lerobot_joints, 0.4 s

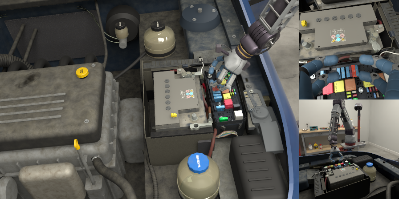R joints 49 35 123 106 26 -52, 739 -357 32, 60 -6 -80, -13 -99 -3, 38, tips 18 -27 131, 18 27 131, -18 27 130, -18 -27 130. Torso joints 388. Camera 923 535 889, 5 -70 -72, -99 4 -11
{"j1.pos": 49.0, "j2.pos": 35.3, "j3.pos": 123.1, "j4.pos": 105.5, "j5.pos": 25.6, "j6.pos": -51.6, "grip.pos": 30, "thumb_x.pos": 18.4, "thumb_y.pos": -27.0, "thumb_z.pos": 130.7, "index_x.pos": 18.4, "index_y.pos": 26.8, "index_z.pos": 130.6, "middle_x.pos": -18.4, "middle_y.pos": 26.7, "middle_z.pos": 130.5, "ring_x.pos": -18.4, "ring_y.pos": -27.1, "ring_z.pos": 130.4, "t1.pos": 388.1}

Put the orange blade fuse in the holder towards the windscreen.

{"j1.pos": 51.5, "j2.pos": 37.4, "j3.pos": 123.9, "j4.pos": 108.2, "j5.pos": 32.9, "j6.pos": -63.4, "grip.pos": 30, "thumb_x.pos": 18.4, "thumb_y.pos": -26.9, "thumb_z.pos": 130.7, "index_x.pos": 18.4, "index_y.pos": 27.5, "index_z.pos": 130.0, "middle_x.pos": -18.4, "middle_y.pos": 26.9, "middle_z.pos": 130.5, "ring_x.pos": -18.4, "ring_y.pos": -27.0, "ring_z.pos": 130.5, "t1.pos": 388.1}
